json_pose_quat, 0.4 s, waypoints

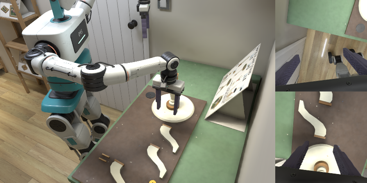R 576 -209 936, -3 0 -100, -93 36 3, 72. L 432 297 1098, 0 0 -100, 0 -100 0, 128. Base. Camera 598 -972 1652, -15 77 -62, 99 14 -8
{"right": {"position": [0.576, -0.209, 0.936], "rotation": [0.013, 0.566, -0.824, -0.011], "gripper": 0.072}, "left": {"position": [0.432, 0.297, 1.098], "rotation": [0.000, 1.000, 0.001, 0.000], "gripper": 0.128}, "base": [0.000, 0.000, 0.000]}

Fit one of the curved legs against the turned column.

{"right": {"position": [0.568, -0.243, 0.879], "rotation": [-0.001, 0.640, -0.769, 0.000]}}
